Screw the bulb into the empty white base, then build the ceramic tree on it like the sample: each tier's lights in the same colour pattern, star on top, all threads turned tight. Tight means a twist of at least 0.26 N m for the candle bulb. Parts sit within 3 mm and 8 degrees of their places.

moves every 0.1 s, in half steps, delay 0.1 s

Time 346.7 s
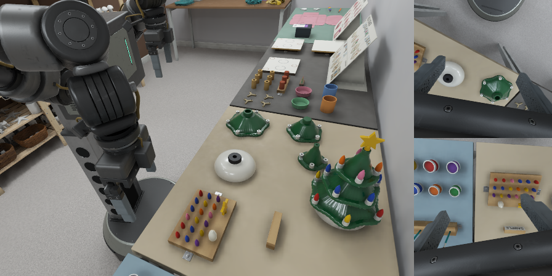C539 R461590327500600500513500599110e401507319 L459574442500600500513500599110e472494503

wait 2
R498500498
R496502496502498498500
R492502494504498498500
R488504490506496496500
R486506488506496494500e470516489
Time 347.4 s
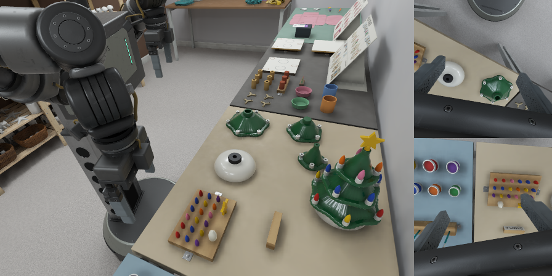C539 R460590326501600501512499599110e399509318 L459574442500600500513500599110e472494503

R484510488508494494500e466520487
R482512490510492494500e464526483
R482516490510490492500e462536479
R484522492512486490500e460542479
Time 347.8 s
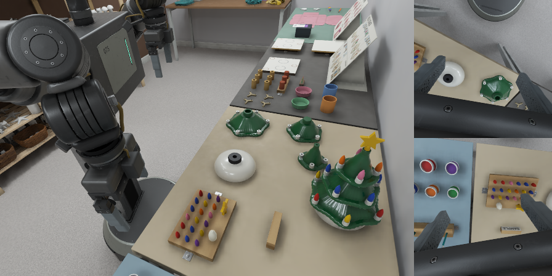C539 R457592324505600507508493599110e392513315 L459574441500600500513500599110e472494503

R484526496514484488500e460550479
R488530500516482488500
R492534508516480486500
R498538516516476484500
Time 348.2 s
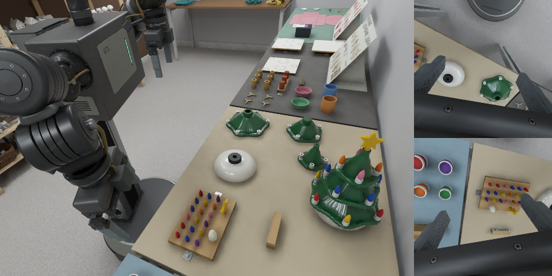C539 R454597323512598517496483598110e384523311 L459574441500600500513500599110e472494503

R505540524518472482500
R513542532518468482500e494578480
R521542542518464480500e504586480
R529540551515460476500e514588484
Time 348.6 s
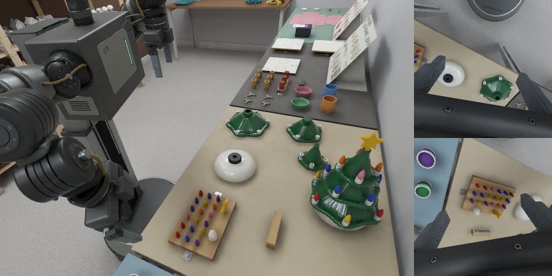C539 R455605327519593532475473593110e379538306 L458574441500600500513500599110e472494503

R537536561515456474500e524584485
R546530571513452472500e542580489
R550524579511448472500e552578493
R556516587509446468500e564570499
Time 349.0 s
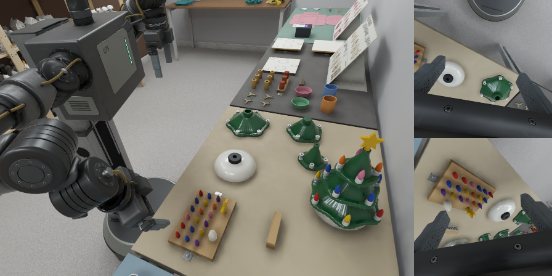C539 R462613339522585549443471577110e384556303 L458574441500600500513500599110e472494503

R558508591507444468500e576554502
R556502595505442468500e588540506
R554496597501440468500e596528512
R548496597497440468500e600514516
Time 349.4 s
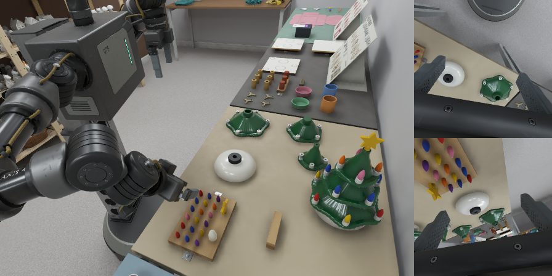C539 R473615357518577561412484546110e400568303 L459574441500600500513500599110e472494503

R542496595495440470500e601502522
R538494591491442472500e603482526
R532496581487444474500e601470530
R526496573483444474500e595458534
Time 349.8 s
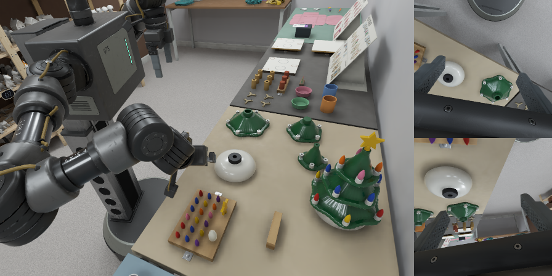C539 R482614376507576565400505505110e421568308 L459574441500600500513500599110e472494503

R519496562479446476500e587446538
R515496550478448478500e579436542
R515494538476450481500e573432544
R515494526474454481500e563432547
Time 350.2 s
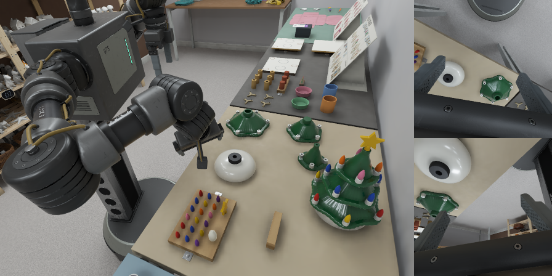C539 R487614390497584554408519465110e439558316 L459574441500600500513500599110e472494503

R514492514474456483500e551424545
R514492502474460485500e541420547
R514488494474464487500e533422547
R514486488472468487500e525424545
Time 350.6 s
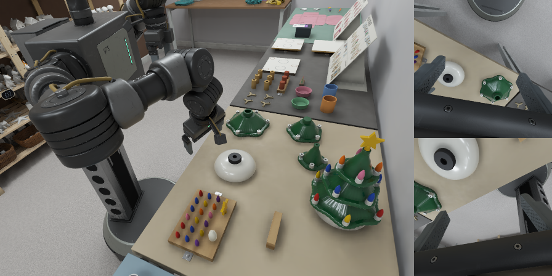C539 R490612393493593536427520435110e450543325 L459574441500600500513500599110e472494503

R514484482474472489500e519430544
R512482478476476491500e511434540
R512482478478480492500e507444536
R510482478480482492500e505450534
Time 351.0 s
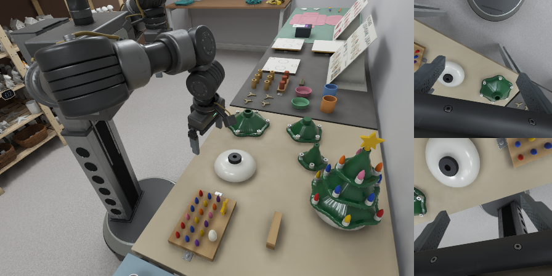C539 R493609390495598517444512418110e454528334 L459574442500600500513500599110e472494503

R510484480482484492500e503456530
R508486482486488494500e501464524
R506488484488492496500e500474518
R504490488492494498500e500482514
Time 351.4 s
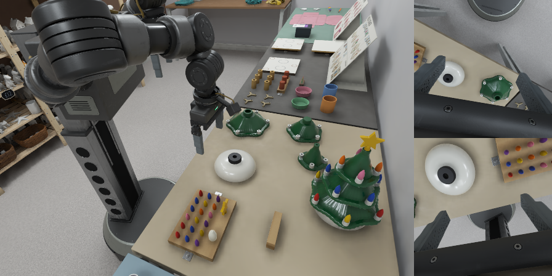C539 R495606385499600504454503411110e455519340 L459574442500600500513500599110e472494503

hold
hold
hold
B502500495
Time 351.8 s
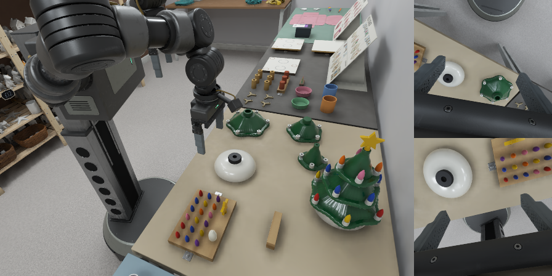C539 R495605384500600500456500410110e454517341 L459574441500600500513500599110e472494503

B509500483
B518499466
R502502494500500500500 B526499450
B532498439
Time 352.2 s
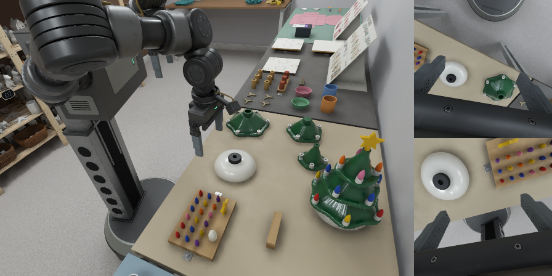C539 R494604377500600500450500413110e450517334 L461573437500600500520500598110e482494494

L502502494 B536498432
B537498429
B536498430
B533498436
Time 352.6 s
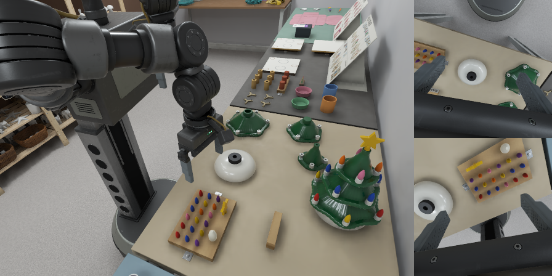C539 R490605355500600500437500423110e441517323 L468574420500600500536500593110e496494477

B527498447
B520499463
L498498504 B510499481
R498496508
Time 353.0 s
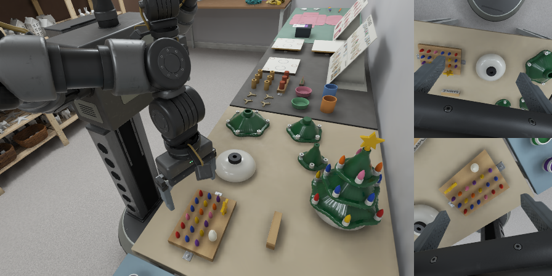C539 R483605337500600501425500434110e429517314 L472574404500600500550500587110e507494457

R500496508
hold
hold
hold
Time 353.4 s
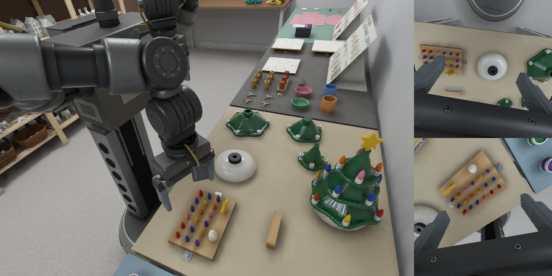C539 R483604337500600500425500434110e429517313 L471573405500600500551500586110e508494455

L502500498
R500498502
hold
hold
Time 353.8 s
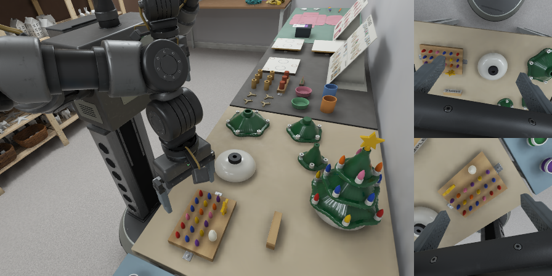C539 R483605337500600500425500434110e429517313 L472574404500600500551500586110e508494456

hold
R504514498500484500497 L514504512500496500500e506492518 B500500500
R508530498500468500500 L531508529500490500493e519488538
R514548498500450500480 L551524555500482500500e543500553
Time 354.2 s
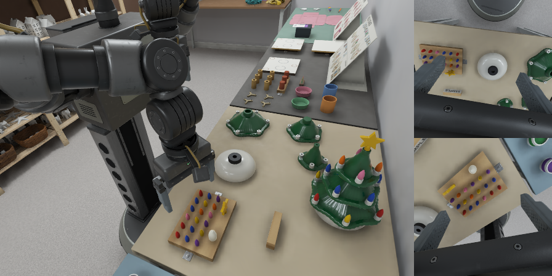C539 R483607336500600500430500429107e430518313 L473574406500600500549500587110e510492459

R518560496500440500460 L566540569500476500490
R522570494500432500500 L574552574500472500500
R520570492500432500469 L576556572500472500492
R518570494500432498500 L572558572502474500500
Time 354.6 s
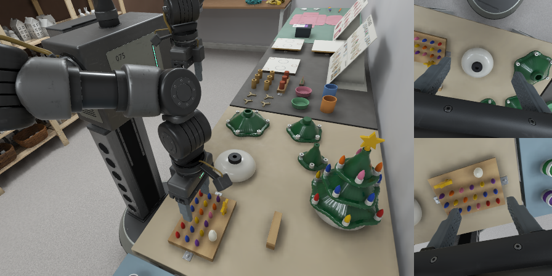C539 R487619336499600500466500406060e436526313 L486582419500600500533500594088e524498471

R518570494500432498483 L570558574502474500492
R518574494500430498500 L570558574500474500500
R520576494500428500500e530554499 L572560572500474500492e552546573
R518580496500436500500 L572562572500476500500e544546573
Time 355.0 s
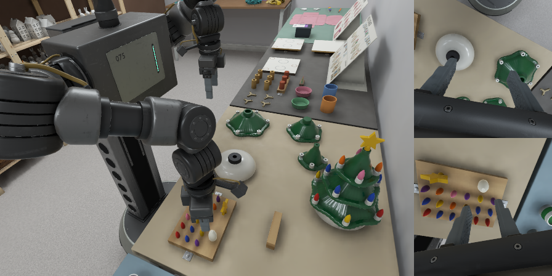C539 R491634334500600500514500401036e443535313 L501594434500600500515500599072e536508485

R514576496500450498500e522562498 L570562570500476500492
R506560498500472498500 L568562571500474500500
R500542500 L568562571502474498500e532552577
R500520500 L568564571502476498500e522548576
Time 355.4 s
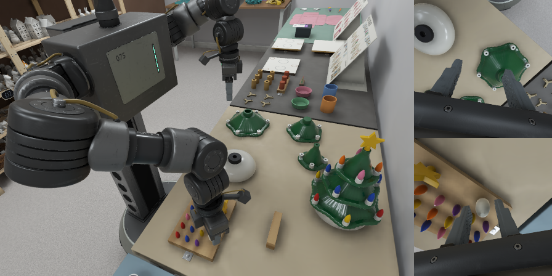C539 R493647333500600500542501409036e446544313 L514606447499600500500500600062e543516498

L568566569500476498500
L563564565500476500500
L557562559500478500500
L541550543500486498500
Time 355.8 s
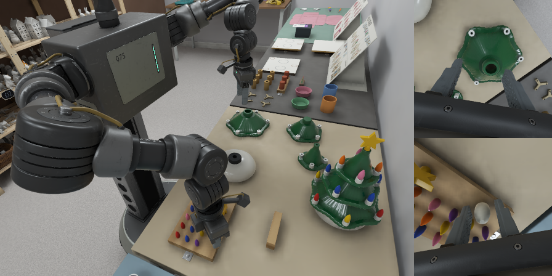C539 R493650333500600500542500409036e446546313 L527619461499600500482500598062e547528514

L525536525500492498500
L510518510
hold
hold
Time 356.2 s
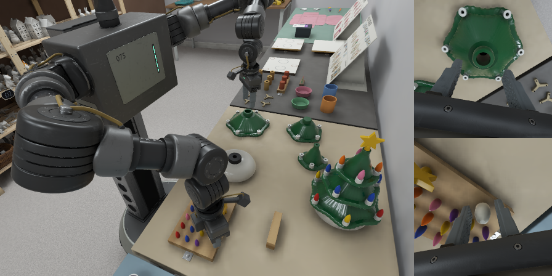C539 R493650333500600500542500409036e446546313 L533627467500600500475500597062e548536522

hold
R500500500500500500464 L500500500
hold
hold
hold
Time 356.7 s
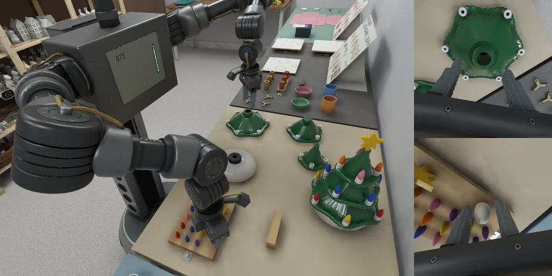C539 R493650333500600500542500409029e446546313 L533627467500600500475500597062e549536521

hold
hold
R500496500
R500480502
R500456504500496500500
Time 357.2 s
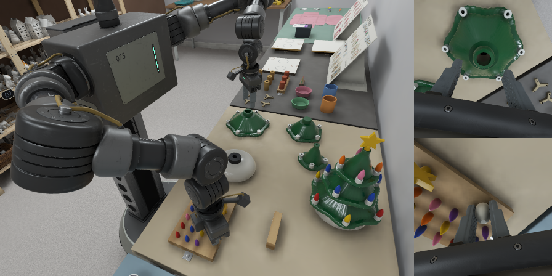C539 R493649333500600500542500409020e446546313 L533627467500600500475500597062e549536521

R504430520500482500500
R511416540500466500500
R519422568500444500500
R526438587500426502500
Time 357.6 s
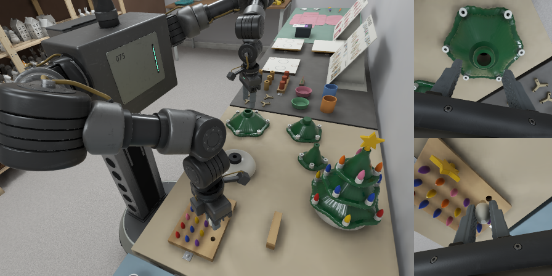C539 R495634341501600500561500421020e447534316 L533627467500600500475500597062e549536521

R532458601500414502500
R534472605500412500500e558464569
R532484607500410500500e560472573
R530490609502408500500e560478579
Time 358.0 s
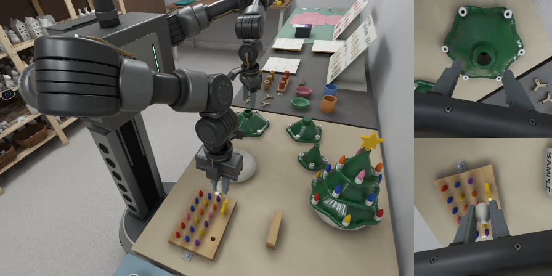C539 R501627359500600500593500464020e455528326 L533628467500600500475500597062e549536521

R530498611502406500500
R532506611502406500500
R534510609500408500500
R532516607500408498500
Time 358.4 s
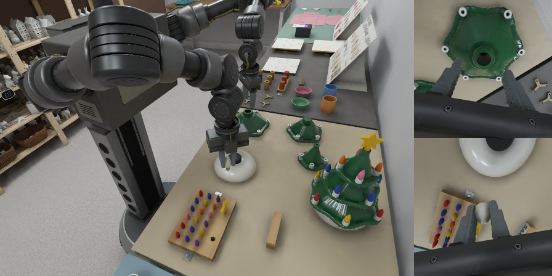C539 R507627382499600500596501529020e468525343 L533627467500600500475500597062e549536521

R528520597502416498500
R524524581502428500500
R517524558500450500500
R511520536500470500500
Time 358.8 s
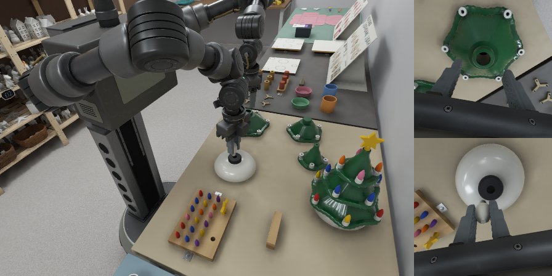C539 R513632401499600500565500576020e477527361 L533627467500600500475500597062e549536521

R504512516500486498500
hold
hold
hold
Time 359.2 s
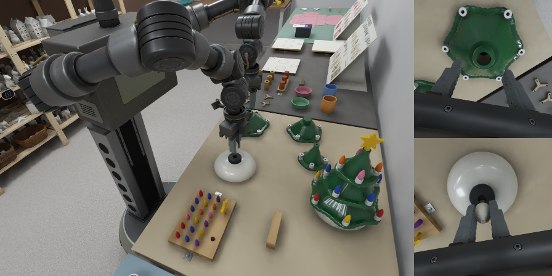C539 R514634404500600500558500581020e479528366 L533627467500600500475500597062e549536521

hold
hold
R498506500502500502500
R496512500
R498518500
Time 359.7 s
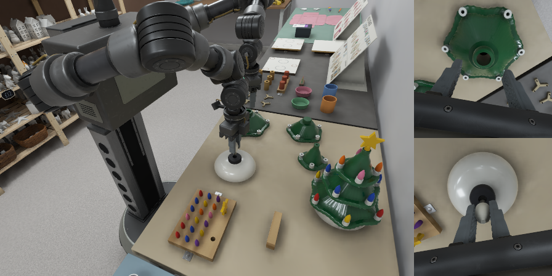C539 R514635404500600501558500581020e479529365 L533627467500600500475500597062e549536521

R500520500
R500518500
R500514500500506500500
R500508500500536500500
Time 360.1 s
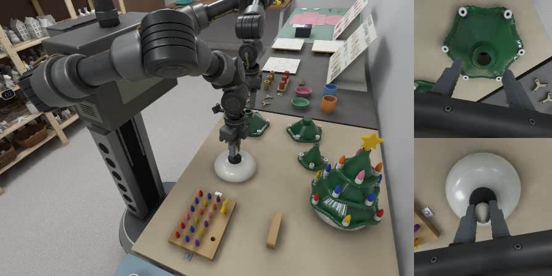C539 R514638404499600501558500581020e480532365 L533627467500600500475500597062e549536521

R500504500500572500500
R500502500498598500500
R500502500498614502500
R500504500498618502500e504526492
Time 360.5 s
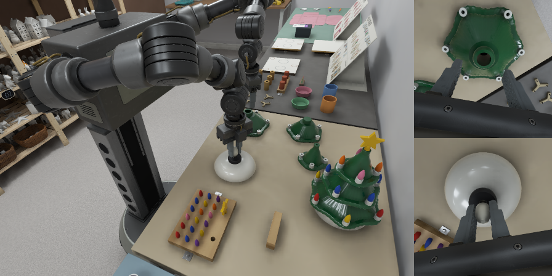C539 R514639404500600501591500540020e481536363 L533627467500600500475500597062e549536521

R502504500498620502500
R502504500500620502500
R502504500500620502500
R502504500500622502500
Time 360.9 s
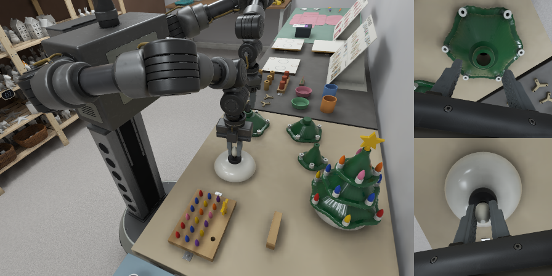C539 R514639404500600501591500459020e481541360 L533627467500600500475500597062e549536521

R502504500500620502500
R502504500500620502500e502520496
R502504500500620502500e500504498
R502504498500620502500
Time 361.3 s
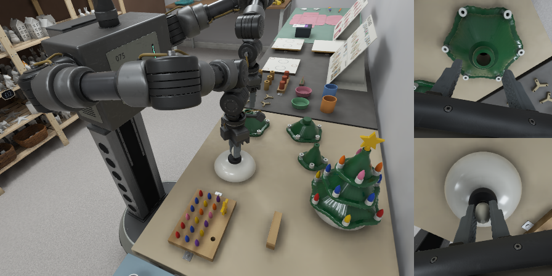C539 R514639404500600500529500404020e481546358 L533627467500600500475500597062e549536521

R502504498500620502500e500502500
R502504498500622502500e500502498
R502504498500620500500e500496502
R502504498500622500500
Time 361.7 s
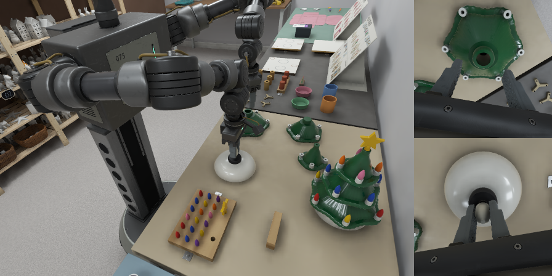C539 R514639404500600500448500415020e481546358 L533627467500600500475500597062e549536521

R502504498500620502500e500500500
R500504498500620502500
R500504498500620500500e500494502
R500504498500622502500
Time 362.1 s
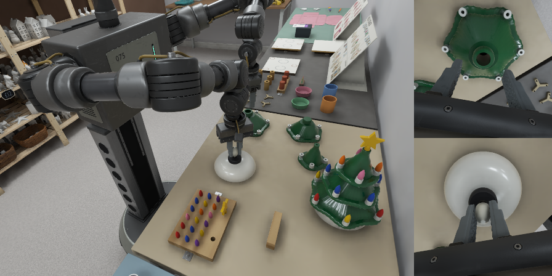C539 R514639404500600501401500483020e481547357 L533627467500600500475500597062e549536521

R500504498500620502500e500496502
R500504498500620502500e500502500
R500504500500620502500e502500506
R500504500500622502500e502506504
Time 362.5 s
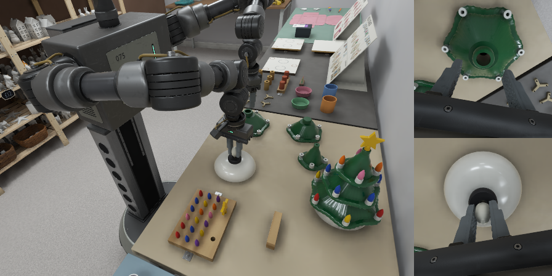C539 R514640404500600501422500562020e481547357 L533627467500600500475500597062e549536521

R500504500500620502500
R500504500500608502500e500516494
R500504500500592502511e500498500
R500504500500554502500
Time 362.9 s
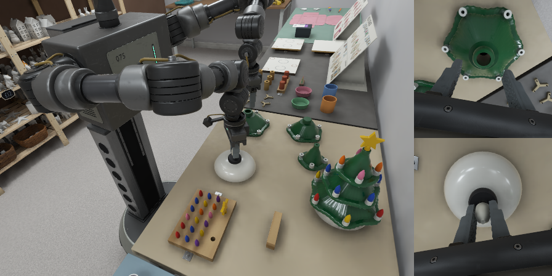C539 R514640404500600500490500600020e481548357 L533627467500600500475500597062e549536521

R500504500500522502500
hold
R498500500502494500500
R498498500502462500500
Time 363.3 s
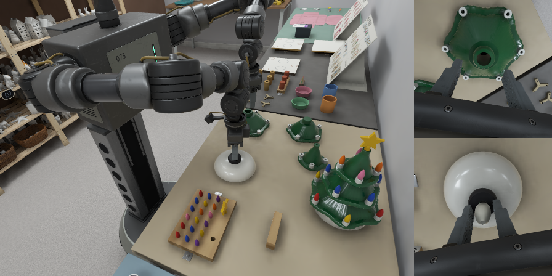C539 R514640404499600500507500600031e481548358 L533628467500600500475500597062e549536521

R500498500500428500500e500478510
R500498500500402500500
R500500500500388498500
R500500500502382500500e498470512
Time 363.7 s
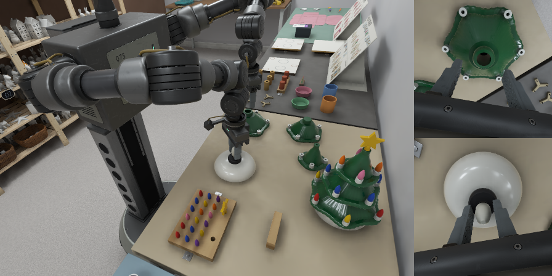C539 R514640404499600500456499590031e481545359 L533627467500600500475500597062e549536521

R500498500502380500500
R500498500500380500500
R500500500500380498500e498470518
R500500500502380498500
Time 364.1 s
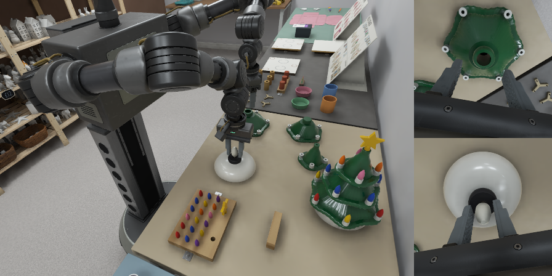C539 R514640404499600500404499527031e481539362 L533627467500600500475500597062e549536521

R500498500502380500500
R500498498500380500500e498484510
R500498498500382498500e500496504
R500500500502380498500e500500498
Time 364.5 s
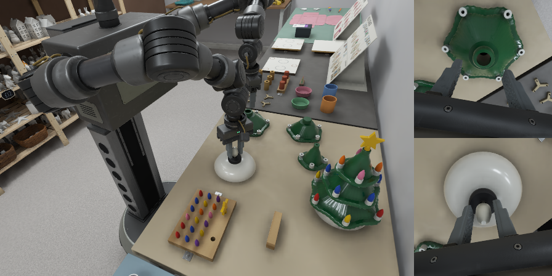C539 R514640404499600500416500446031e481534365 L533627467500600500475500597062e549536521

R500500500502380500500e500502498
R500500500500380500500e500500502
R498500500500380498500e500500500
R500498500500380498500e500496502
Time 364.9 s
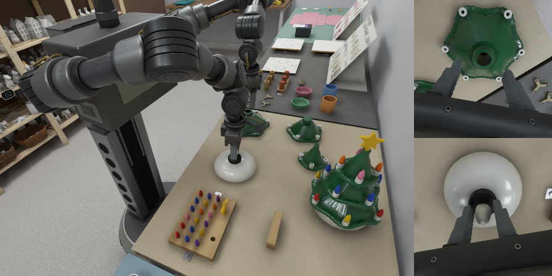C539 R514640404499600500485500401031e481534365 L533628467500600500475500597062e549536521

R500498500502382500500e500502498
R500500500502380500500
R498500500502380500500e500502498
R500498500500380498500
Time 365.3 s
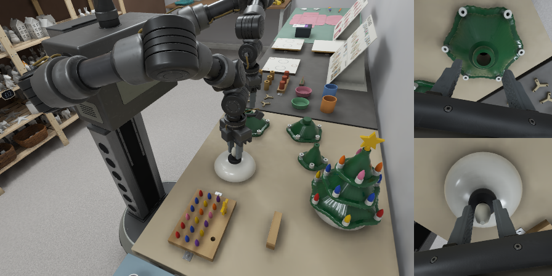C539 R514640404499600501564501423031e481534365 L533628467500600500475500597062e549536521

R500500500500382498500e500502498
R500500498500382498500e500504496
R498500500502380500500e500504496
R500498500500380500500e500498502
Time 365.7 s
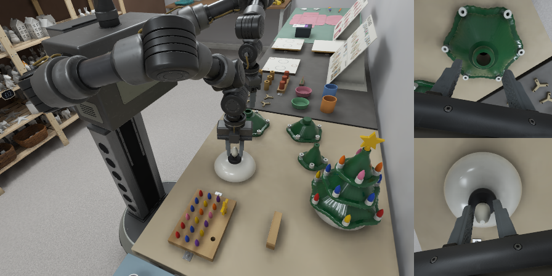C539 R514640404500600501600500496031e481534365 L533627467500600500475500597062e549536521

R500498500500382500500e500498502
R500500500500394500500
R500500500500410500500
R498500500500446500500
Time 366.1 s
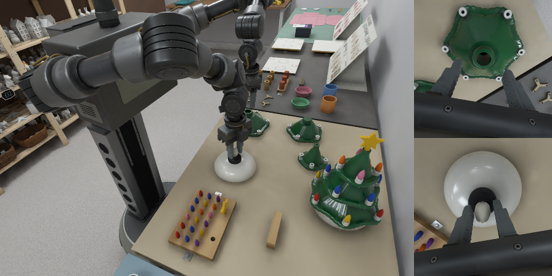C539 R514640404500600500574500568031e480533366 L533627467500600500475500597062e549536521

R498500500500478500500
hold
hold
R500498500500500500469
hold
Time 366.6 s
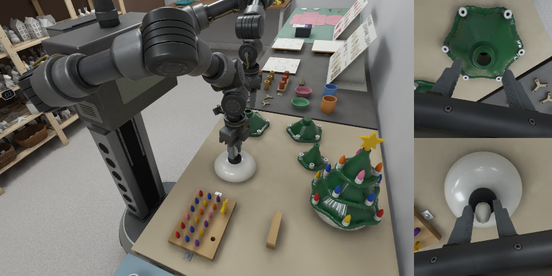C539 R514640404499600500561500579031e480531367 L533627467500600500475500597062e549536521

R500500500
hold
hold
hold
R500502500500520500500
